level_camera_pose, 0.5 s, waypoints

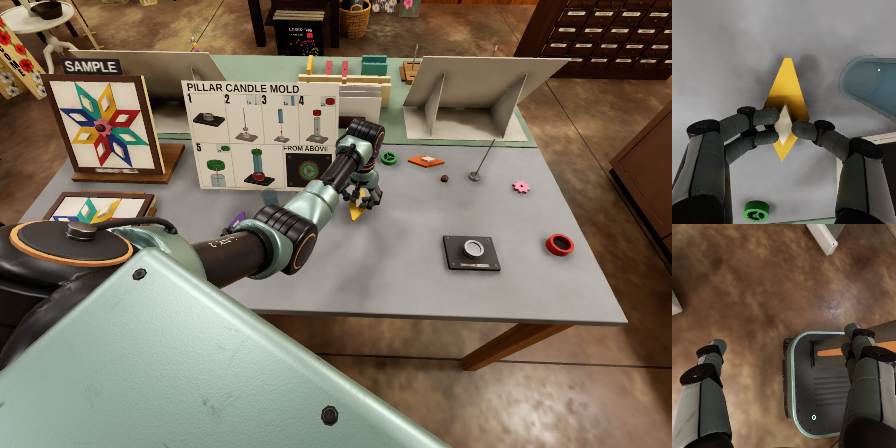R 180 923 -374, -45 78 -43, -84 -22 50, 126, tips 0 -75 146, 12 74 147, -12 74 147. L 65 677 546, 0 100 0, -96 0 29, 11, tips 0 16 129, 12 -13 131, -12 -12 131. Base. Head 32 55. Camera 1553, 0 82 57, 100 0 0
R545731156455578457416478550126t500500500i500500500m500500500 L516669387500600500404500529011t500500500i500500500m500500500 B500500500 E500500

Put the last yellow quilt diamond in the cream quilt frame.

L511627396502599516400502501000t500494497i500506497m500505498
